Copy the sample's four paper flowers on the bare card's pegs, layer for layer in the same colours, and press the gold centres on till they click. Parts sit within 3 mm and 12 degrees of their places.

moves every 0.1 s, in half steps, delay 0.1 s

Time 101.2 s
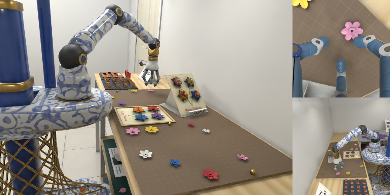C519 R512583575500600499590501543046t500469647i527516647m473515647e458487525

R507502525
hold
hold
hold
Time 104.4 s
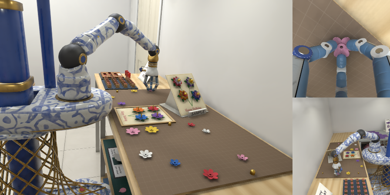C519 R513593579500600500589500545020t500484647i516509647m484510647e460494528

R498456487
R497448468
R496446445
R494452424500504500500
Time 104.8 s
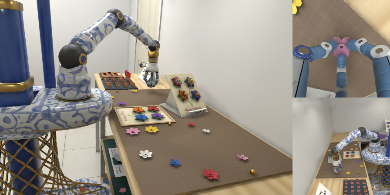C519 R512583574500600500589500545020t500484647i516509647m484510647e457484523

R493464410500506500500
R493472401499508501500e479442451
R493480398499508501500e481450453
R494484397499510501500
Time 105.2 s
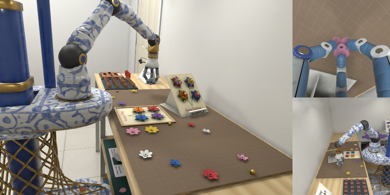C519 R511576557500600501591499542020t500484647i516509647m484510647e454474515

R495486395499512501500
R498490395499512501500
R503492397497514500500
R507496398497514500500
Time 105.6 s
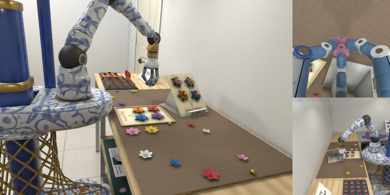C519 R511573532500600501594500534020t500484647i516509647m484510647e451463501

R508500399499512501500
R514504399499512501500
R515506400499510501500
R516508406499508499500e512494478
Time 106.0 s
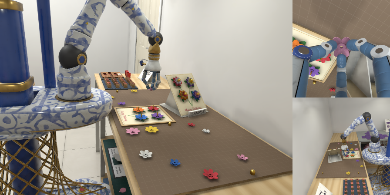C519 R513573510500600501597500524020t500484647i516509647m484510647e453459492

R515506416499508499500
R513504433
R512504446499504501500
R510504463
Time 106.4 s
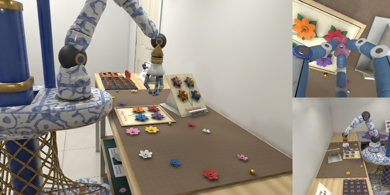C519 R516575494500600501598500520020t500484647i516509647m484510647e456458488

R505502477
R502500489
hold
hold
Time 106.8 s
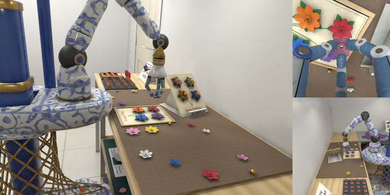C519 R518575489500600500598500519020t500484647i516509647m484510647e457459487

hold
R497506503
R495516506
R493528507
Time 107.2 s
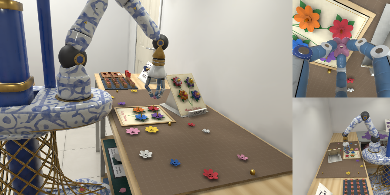C519 R517577490500600500598500519020t500484647i516509647m484510647e457459488

R495536506
R497538503
R499534501
R499530501
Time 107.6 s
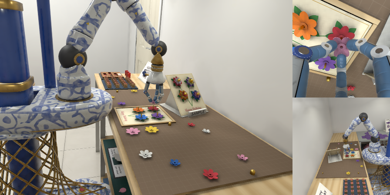C519 R516585491500600500598500519020t500484647i516509647m484510647e461462491

R500526500
R500522500
R500518500
Rt500501498i497498498m503498498
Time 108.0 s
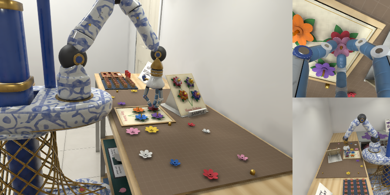C519 R516590491500600500598500519020t500484647i516509647m484510647e465464492

Rt500494499i503502499m496502499
Rt500489500i507504500m492504500
Rt500489501i508505501m491505501
Rt500494501m494503501
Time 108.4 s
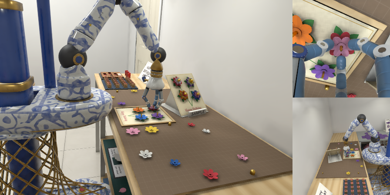C519 R516590491500600500598500519035t500474647i522512646m478513646e465464492

Rt500498500
hold
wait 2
R500492500
R500482497t500498500i502501500m498502500
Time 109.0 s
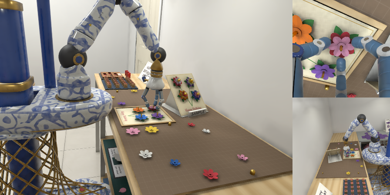C519 R516589491500600500598500519040t500472647i524514647m476514647e464464492

R500468489t500497500i503502500m497502500
R498460476500502500500t500497500
R495462452500506500500
R494470429500508500500
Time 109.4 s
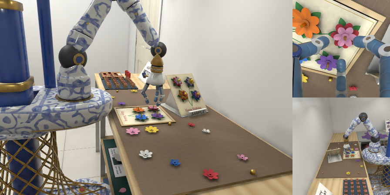C519 R516582485500600500598500517046t500469647i527516647m473516647e460460487

R493480410500508500500
R491490400500510500500
R490498396499512501500e509496470
R491502394499514501500e516502474
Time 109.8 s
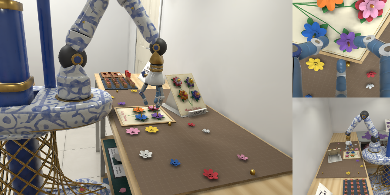C519 R514579467500600501599500511047t500468647i527516647m473516647e459458480

R493504396500516500500
R493506396499516499500
R491506394497516500500
R490506396499518501500
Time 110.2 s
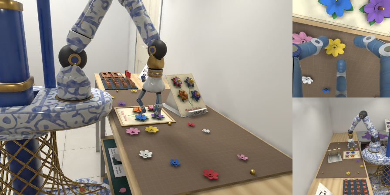C519 R513580441500600501600500498047t500468647i527516647m473516647e465459471

R493506396500518500500
R493508396499516499500
R493506396497514500500
R491506397497512500500
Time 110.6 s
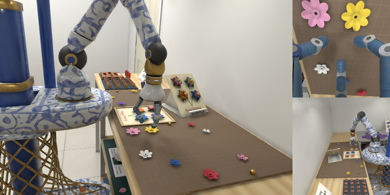C519 R511582419500600501599500486047t500468647i527516647m473516647e472462461

R492506403499510499500e534524457
R492506411500508500500e529524459
R494504427500506500500
R496504442499506499500
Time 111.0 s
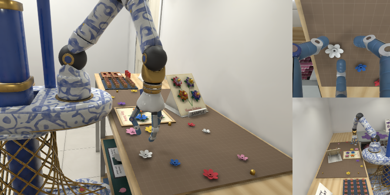C519 R510583401500600501598500480047t500468647i527516647m473516647e477466454

R497502459
R498500476
R500500489
R500500497
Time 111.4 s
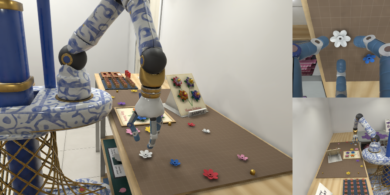C519 R509583393501600500598500478047t500468647i527516647m473516647e479469448

hold
hold
R500506500
R500512497
R500522497500496500500
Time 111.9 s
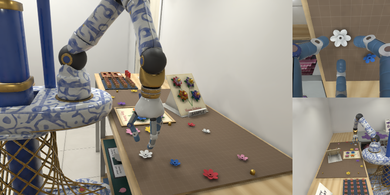C519 R509584393501600500598500478047t500468647i527516647m473516647e480469448

R500528497500492500500
R499532499499494501500
R499532499500496500500
R500526500500498500500
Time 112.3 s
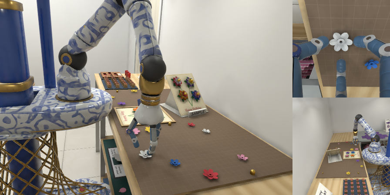C519 R509591393500600500598500482047t500468647i527516647m473516647e482472445

R500518500
hold
hold
Rt500503500i497498500m503498500
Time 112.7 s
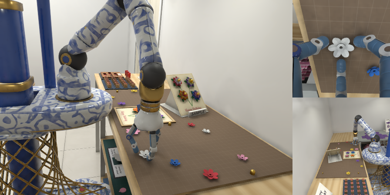C519 R509594393500600500599500483047t500468647i527516647m473516647e484473444

Rt500508500i492495500m508496500
Rt500512500i489494500m511494500
Rt500512500i489494500m511494500
Rt500502500i497498499m503498499
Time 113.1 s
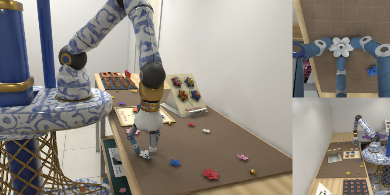C519 R509594393500600500599500483028t500478647i519511647m481511647e483473444

Rt500505498i492496497m508495497
Rt500505498i492496497m507496497
hold
hold
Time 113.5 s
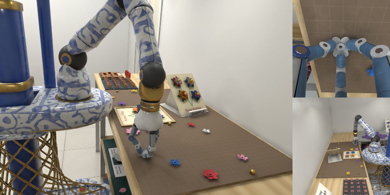C519 R509594393500600500599500483020t500482646i516509647m484508647e483473444

hold
R500490500
R500480500i494497497
R500464506500498500500
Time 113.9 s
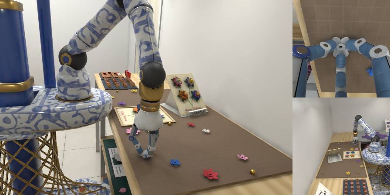C519 R509592393500600500599500483020t500482646i516509647m484508647e483472445

R504450517500496500500
R507442539500494500500
R511444562500492500500
R516454586501490501500e464466560
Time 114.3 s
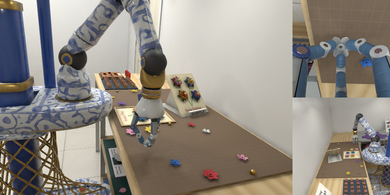C519 R510583397500600500599500485020t500482646i516509647m484508647e478467450

R520468600501486501500
R520482605500484500500
R519490607500482500500
R520496608501482501500
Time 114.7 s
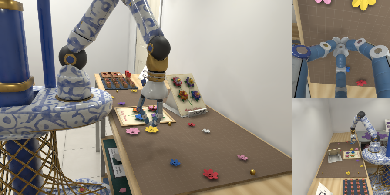C519 R514576420501600499600499497020t500482646i516509647m484508647e468460464

R522498609501482501500
R520500608501482501500
R519500607500484500500
R520500602501486499500
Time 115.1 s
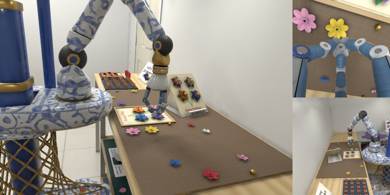C519 R518575443500600499600500510020t500482646i516509647m484508647e464458472

R518500593503488500500e493502537
R515500579501492501500
R513500563500494500500
R509498543
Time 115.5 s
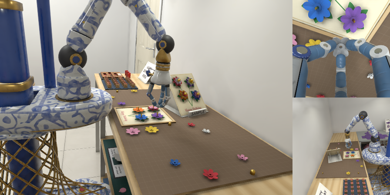C519 R522575463500600499598500517020t500482646i516509647m484508647e463459479

R504498525
R502500513
hold
hold
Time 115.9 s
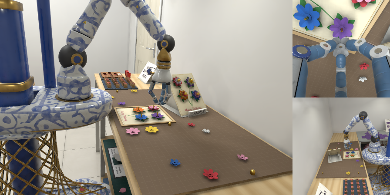C519 R522575468500600500598500518020t500482646i516509647m484508647e462459481

hold
R497506503
R496514504
R495526506
R495536506
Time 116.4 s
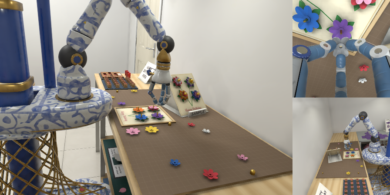C519 R522577468500600500598500518020t500482646i516509647m484508647e464460481

R496538504
R499534501
R500530500
R500526500
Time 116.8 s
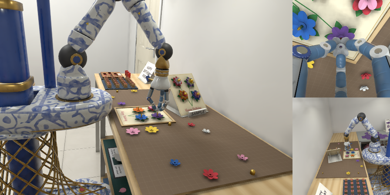C519 R521585469500600500598500518020t500482646i516509647m484508647e468463483

R500522500
R500518500
R500510500t500501499i497499498m503499498
Rt500494500i503503499m496503499
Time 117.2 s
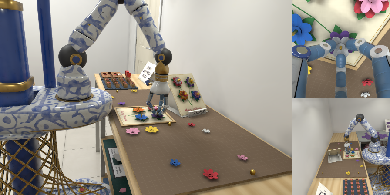C519 R521590469500600500598500518020t500482646i516508647m484508647e471465483

Rt500491500i508505500m492505500
Rt500490501i508506501m492506501
Rm494504501
Rt500498500i503502500m498502500
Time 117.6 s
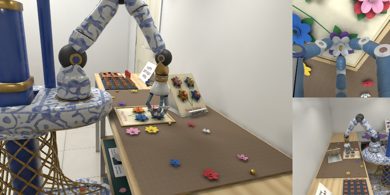C519 R521590469500600500598500518037t500473647i523513647m477513647e471465483

Ri501500500
hold
hold
R500490500
R499478501t500497500i502501500m497501500
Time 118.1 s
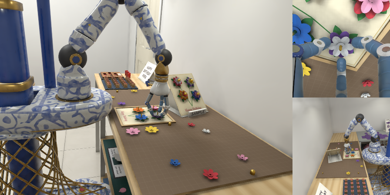C519 R521589469500600500598500518040t500472647i524514647m476514646e470464483

R495466512i503502500
R490460526m497501500
R481462553t500499500
R474470576
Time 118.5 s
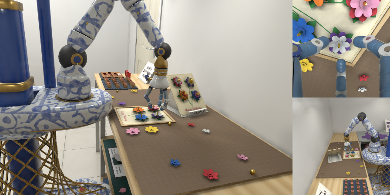C519 R519581475500600500598500518046t500469647i527516647m473515646e463460484

R467482595
R465492601
R463498605e466500537
R463502605e471506541
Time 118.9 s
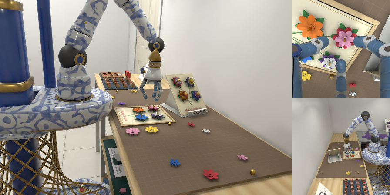C519 R511579497500600499598500518047t500469647i527516647m473516647e454459490

R463506605
R465506603
R463506605
R463506605
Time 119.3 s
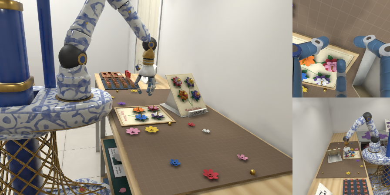C519 R503580519500600499598500518047t500469647i527516647m473516647e449461499

R463506605
R463506605503502500500
R465506603
R465506603e474528549
